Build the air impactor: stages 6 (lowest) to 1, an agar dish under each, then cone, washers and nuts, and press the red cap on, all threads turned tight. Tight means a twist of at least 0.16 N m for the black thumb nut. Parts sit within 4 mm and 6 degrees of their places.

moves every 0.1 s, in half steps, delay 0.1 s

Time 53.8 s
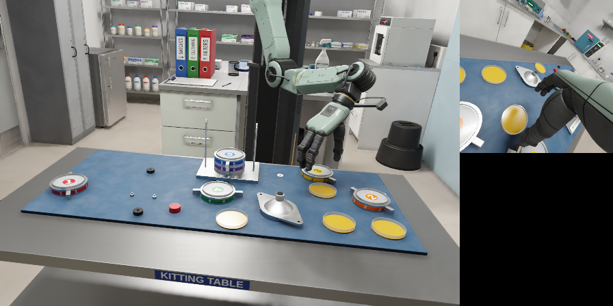C523 R573603483499600501415500448106t519494649i531619650m509619650r486549579e550555575

R507540496
R500520500
hold
R500500500
R500500500500502500500
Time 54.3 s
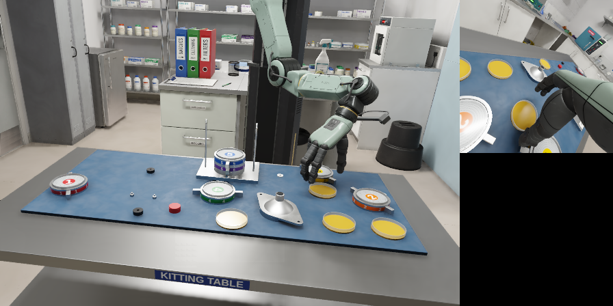C523 R575610482500600500414500449106t519494649i531619650m509619650r486549579e552554573

hold
hold
R500512500t500502500i500498500m500499500
R500528500t500505500i500495500m500495500
R500538500t500505500
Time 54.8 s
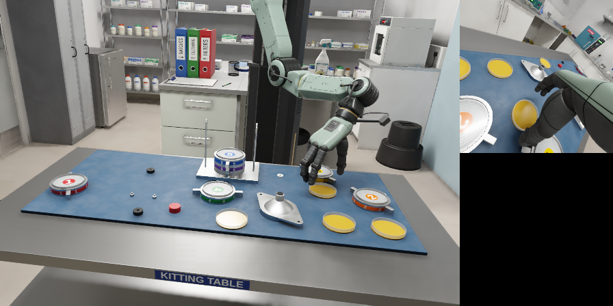C523 R575612482500600500414500449104t519495649i531618650m509618650r486549579e552553573

R500542500t500505500i500496500m500495500
R500536500t500502500i500499500m500499500
R500524500t500509501i500496501m500496500r500500499
R500512500t500501500i500498500m500498500r500499500
Rt500506501i500497500m500497500
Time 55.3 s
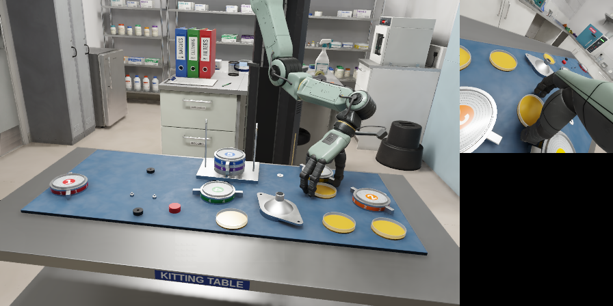C523 R575621482500600500414500449089t519503649i531612651m508612650r487549579e553553572

Rt500497500i500502500m499500500
Ri500501500
Rt500498499i500499500m500498500
Rt500501500m500495500
Rt500502500i500497500
Rt500504500i500497500m500495500
Rt500503500i500497500m500495500
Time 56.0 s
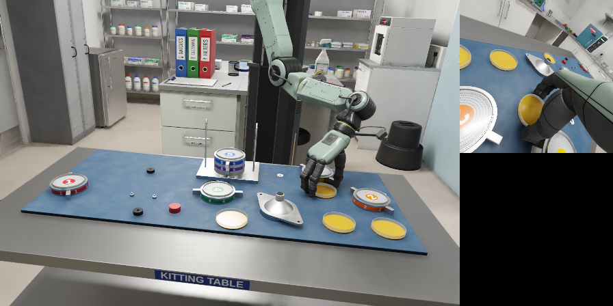C523 R575621482500600500414500449085t519504649i531609650m508606650r487548579e553553572

Ri500497500m500495500
Rt500503500i500497500m500495500
Ri500497500m500499500
Rt500498500i500497500
Ri500497500
Ri500496500
hold
Rt500498500i500496500
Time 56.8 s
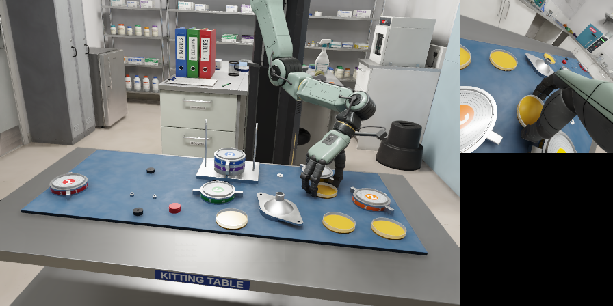C523 R575621482500600500414500449078t519504649i531601650m508602650r487548579e553553572

Ri500496500
Ri500496500
Rt500501500i500500499m500499500
Rt500505500i500500499m500497499r500501498
Rr500500496
Ri500498500
Rt500504500i499496500m500497500r500500497
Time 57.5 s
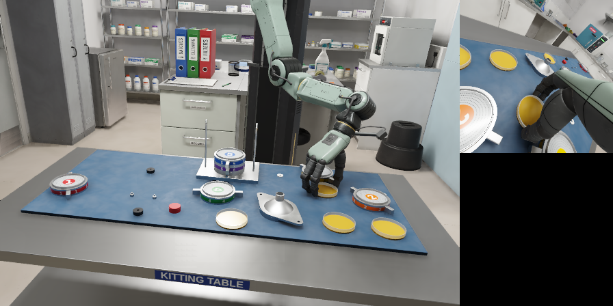C523 R575621482500600500414500449076t519505649i531599649m508600649r486549577e553553572

Rr500500497
Rr500501497
Rr500501497
R500496500i500497500
R498484500500498500500
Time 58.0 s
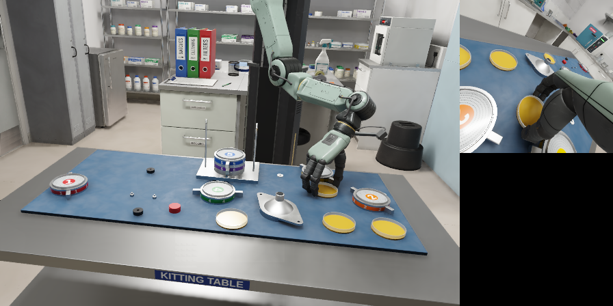C523 R575621482500600500414500449075t519504649i530598650m508599650r486549572e553553572

R498466500500496500500
R496440501500492500500
R491420504500488500500
R480410509500482500500
R468406512500480500500
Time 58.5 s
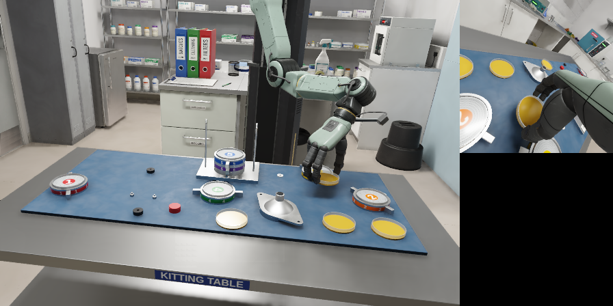C523 R574609482500600500417500444075t519504649i531598650m508599650r486549572e550555575

R454408516500478502500
R443414521500474502500
R430424526500474500500
R421434528500472500500
R413444532502472501500
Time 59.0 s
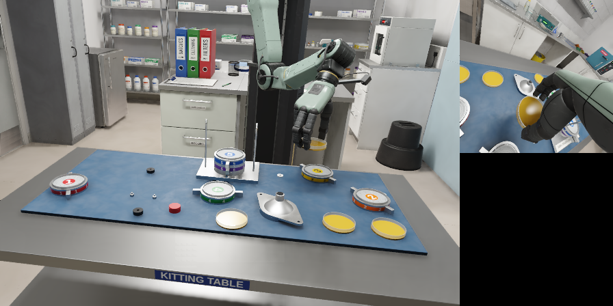C523 R561584487501600499431500427075t519504649i531598650m508599650r486549572e541560583

R409452533502472501500
R407458534500472502500
R407460534500472502500
R407460534500472500500
R407462534500472500500
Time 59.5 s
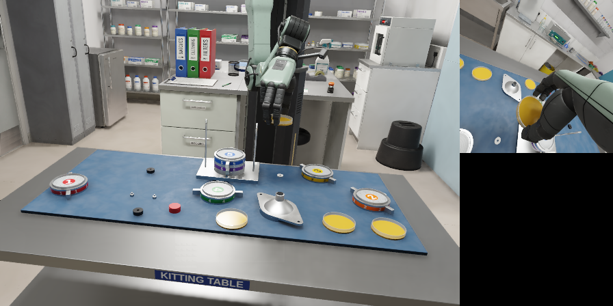C523 R536571496500600500454500411075t519504649i531598650m508599650r486549572e530563594

R409474533500474502500
R413486532500478502500
R422510528500480502500
R432542523500480502500
R451574519500482500500
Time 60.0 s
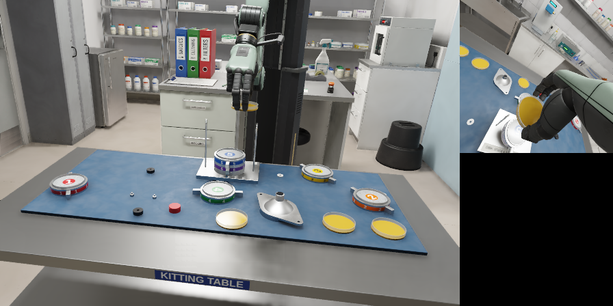C523 R512566505500600500477500403075t519504649i531598650m508599650r486549572e524564600

R474594511500486500500
R491600504500490502500
R498600500
R500582500
R502558501
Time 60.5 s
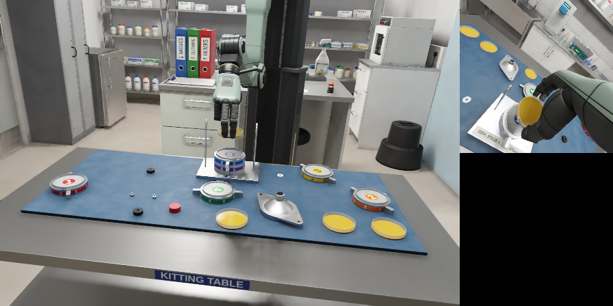C523 R504590508500600500489500401075t519504649i531598650m508599650r486549572e527565614

R502532501
R500512500
hold
hold
hold
R500500500
